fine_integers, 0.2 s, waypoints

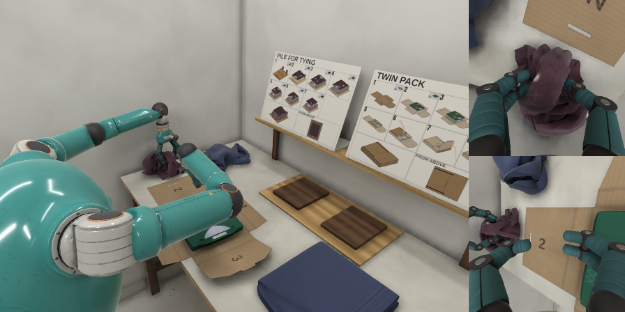R 569 163 100, 41 48 -77, -5 -84 -54, 45, tips 0 -31 129, 12 30 130, -12 31 131. L 613 398 80, 3 -7 -100, -99 -10 -2, 52, tips 0 36 145, 12 -34 146, -12 -34 147. Base. Camera -79 -715 757, 63 62 -47, 70 -72 -1
56937,16289,10036,-25248,2204,-5281,4451,0,-3120,12946,1152,3013,13030,-1152,3069,13102,61328,39849,7975,23041,-20803,1110,5226,0,3567,14534,1151,-3379,14638,-1151,-3359,14677,0,0,0

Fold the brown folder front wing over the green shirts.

59710,12010,10036,-26007,-1863,-5682,4446,0,-3111,12950,1151,3073,13016,-1151,3100,13087,60612,39151,14975,22975,-20741,1127,2885,0,2514,14323,1152,-2625,14524,-1151,-2568,14549,30,23,1
